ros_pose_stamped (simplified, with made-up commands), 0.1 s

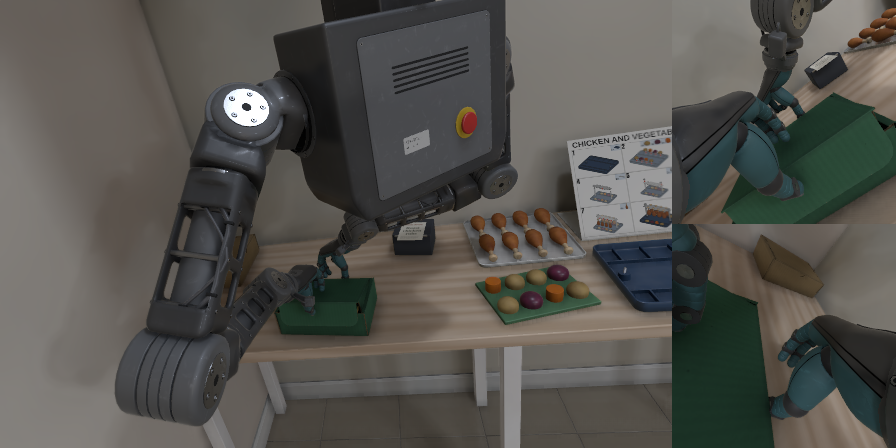R 357 -8 57, 8 1 -100, 97 24 9, 53, tips 18 12 124, 24 80 125, 6 80 125, -10 40 66. L 257 106 100, 24 -29 -93, -57 73 -38, 55, tips 13 -7 124, 21 -73 125, 4 -81 125, -13 -75 121. Base. Camera -523 441 680, 79 -44 -42, -55 -82 -18
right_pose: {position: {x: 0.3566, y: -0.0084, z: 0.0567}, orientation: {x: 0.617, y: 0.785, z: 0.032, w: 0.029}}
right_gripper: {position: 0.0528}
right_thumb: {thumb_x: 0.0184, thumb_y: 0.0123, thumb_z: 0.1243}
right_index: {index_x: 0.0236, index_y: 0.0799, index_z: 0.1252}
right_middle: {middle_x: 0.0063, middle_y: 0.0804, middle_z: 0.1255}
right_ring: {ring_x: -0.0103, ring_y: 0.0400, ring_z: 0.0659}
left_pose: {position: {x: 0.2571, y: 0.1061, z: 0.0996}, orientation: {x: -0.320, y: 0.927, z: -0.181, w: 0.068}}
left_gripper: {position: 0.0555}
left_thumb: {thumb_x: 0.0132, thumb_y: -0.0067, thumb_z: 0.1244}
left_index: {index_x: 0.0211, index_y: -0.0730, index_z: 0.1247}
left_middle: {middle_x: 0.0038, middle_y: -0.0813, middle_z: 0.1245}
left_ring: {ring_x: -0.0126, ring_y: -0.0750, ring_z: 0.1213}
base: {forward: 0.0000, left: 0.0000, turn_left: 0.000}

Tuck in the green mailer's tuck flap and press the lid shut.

right_pose: {position: {x: 0.3549, y: -0.0058, z: 0.0569}, orientation: {x: 0.621, y: 0.783, z: 0.032, w: 0.029}}
right_gripper: {position: 0.0510}
right_thumb: {thumb_x: 0.0209, thumb_y: 0.0144, thumb_z: 0.1243}
right_index: {index_x: 0.0236, index_y: 0.0765, index_z: 0.1252}
right_middle: {middle_x: 0.0063, middle_y: 0.0769, middle_z: 0.1250}
right_ring: {ring_x: -0.0103, ring_y: 0.0400, ring_z: 0.0660}
left_pose: {position: {x: 0.2576, y: 0.1041, z: 0.0997}, orientation: {x: -0.320, y: 0.928, z: -0.181, w: 0.067}}
left_gripper: {position: 0.0404}
left_thumb: {thumb_x: 0.0152, thumb_y: -0.0164, thumb_z: 0.1245}
left_ring: {ring_x: -0.0126, ring_y: -0.0754, ring_z: 0.1213}
base: {forward: 0.0000, left: -0.0001, turn_left: 0.000}
